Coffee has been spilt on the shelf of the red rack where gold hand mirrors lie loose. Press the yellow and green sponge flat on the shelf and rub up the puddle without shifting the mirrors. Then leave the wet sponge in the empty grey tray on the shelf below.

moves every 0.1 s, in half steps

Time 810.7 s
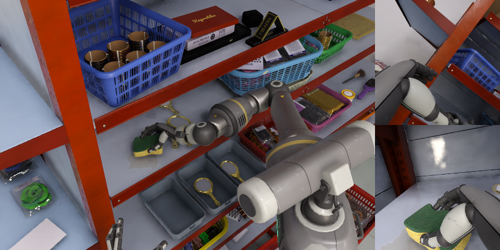C543 R471708455424559474454479586045t514509605i518566605m503566606r489564603l476560592e579686492 L480661344533500595591528469081t513510603i518411604m503411605r489410602l476412586e519740279

R504444499e507478494 L506446498e516432468
R500448500e504480493 L498448501e514434475
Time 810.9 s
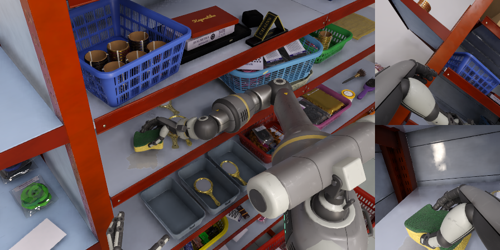C543 R471702455424559474454478586045t513509605i518566605m503566606r489564603l476560592e580683491 L481655344533501595591528469081t513510603i518411604m503411605r489410602l476412586e521733276

R498458501e502482493 L496458501e514442484
R498464501e502484493 L496464501e515448487
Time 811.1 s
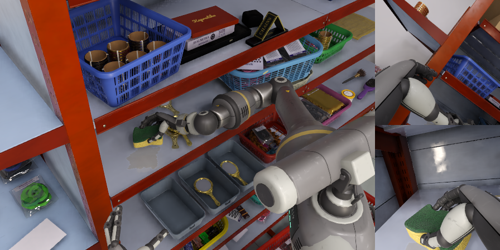C543 R471698455424559474454479586045t513509605i518566605m503566606r489564603l476560592e581681490 L481651344533500595591528469081t513510603i518411604m503411605r489410602l476412586e522726274

R498466501e500486492 L496464499e515448485
R498468501e500490492 L496466499e515450485
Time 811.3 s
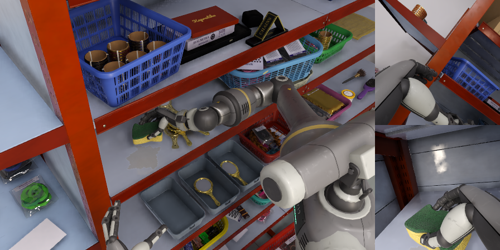C543 R471693455424559474454479586045t513509605i518566605m503566606r489564603l476560592e581680490 L480646344533500595591528469081t513510603i518411604m503411605r489410602l476412586e524720272

R498474501e501496489 L496474501499500498500e517456487
R498486501499500498500e501508489 L496486501e517466487
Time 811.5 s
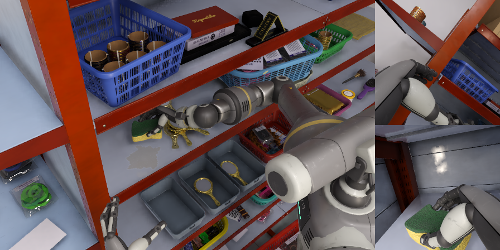C543 R471691455424560474454479586045t513509605i518566605m503566606r489564603l476560592e581679489 L480644344533500595591527469081t513510603i518411604m503411605r489410602l476412586e525715271

R498498501e500516492 L498498501e512484490
hold
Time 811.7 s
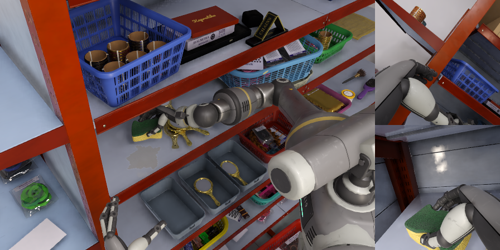C543 R471691455425560474454479586045t513509605i518566605m503566606r489564603l476560592e581681488 L480644344533500595591527469081t513510603i518411604m503411605r489410602l476412586e527713270

L498500501
hold
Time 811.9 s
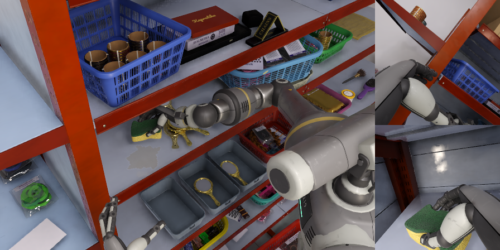C543 R470691455424560474454479586045t513509605i518566605m503566606r489564603l476560592e581681488 L479644344533500595591527469081t513510603i518411604m503411605r489410602l476412586e527713270

R502498499
R505504488501504504500
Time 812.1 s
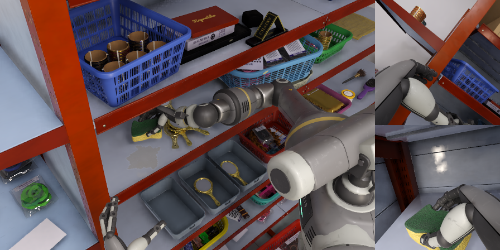C543 R471691455424560474454479586045t513509605i518566605m503566606r489564603l476560592e581681488 L479644344533500595591527469081t513510603i518411604m503411605r489410602l476412586e527713270

R510512470500506508500
R520522445501510512500
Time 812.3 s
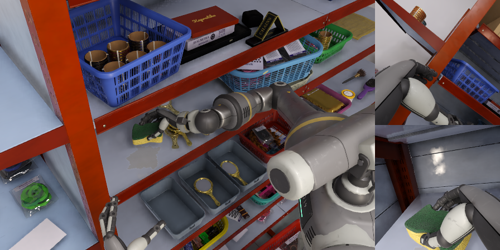C543 R472693451421557477457477588045t513509605i518566605m503566606r489564603l476560592e581684487 L479644344533500595591527469081t513510603i518411604m503411605r489410602l476412586e527713270

R529530425503514518500
R532534414503516520500
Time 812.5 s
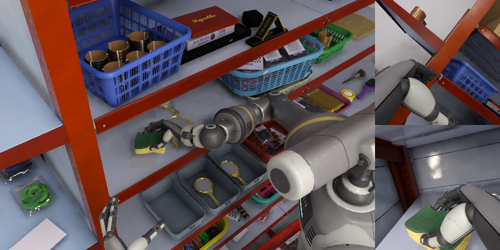C543 R474695445418553481462474589045t513509605i518566605m503566606r489564603l476560592e578692484 L479644344533500595591527469081t513510603i518411604m503411605r489410602l476412586e527713270

R535536409503518520500e463598444
R537534411502520516500e460596432
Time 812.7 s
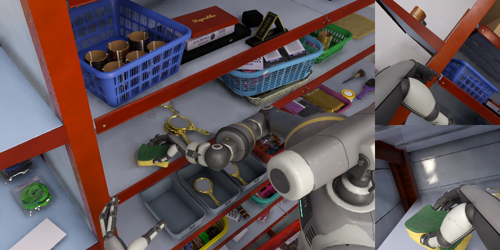C543 R479700433412546488472470591045t513509605i518566605m503566606r489564603l476560592e574702478 L479644344533500595591527469081t513510603i518411604m503411605r489410602l476412586e527713270

R540532412502520514500e464594423
R543538415500520506500e470588415
